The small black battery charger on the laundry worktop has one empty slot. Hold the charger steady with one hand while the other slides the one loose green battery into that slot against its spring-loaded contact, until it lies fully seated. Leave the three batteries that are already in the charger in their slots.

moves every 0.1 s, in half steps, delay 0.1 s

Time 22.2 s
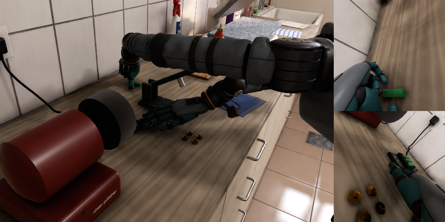C529 R512617422474596503404474492029t556603574i527642599m504654602r482645597l461621588e612569443 L473611493486599499503500400027t516482606i516424607m506457574r490460566l479461560e503548409

Rm501492508 L503498496
hold
Rm501492508 L504500495
L504502495
L503504496
Rm501491508 L503506496i500500501
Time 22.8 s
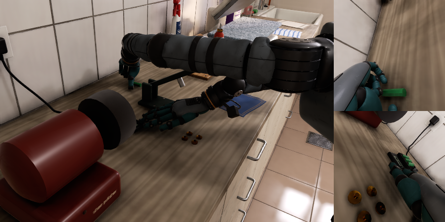C529 R512617422474596503404474492029t556603574i527642599m504653602r482645597l461621588e612569443 L473611493486599500503500400027t516482606i516424607m506457574r490460566l479461560e503548409

hold
Lt500497500i500502501
Rm501491509 Lt500495500i500504501
Rm501490510 Li500504501
Li500504501
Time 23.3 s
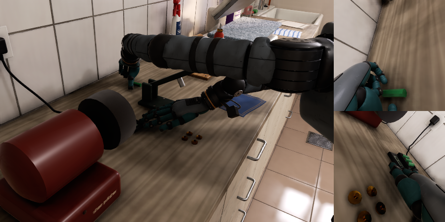C529 R512617422474596503404474492029t556603574i527642599m504653601r482645597l461621588e612569443 L473611494486599500503501400023t516480606i517426607m506457574r490460566l479461560e503548409

Rl500499501 Li500504501
Rl499502497 Lt501499500i501504501
Li500504501
Lt501497500i501504501
Rm501490510 Lt500496500i500504501
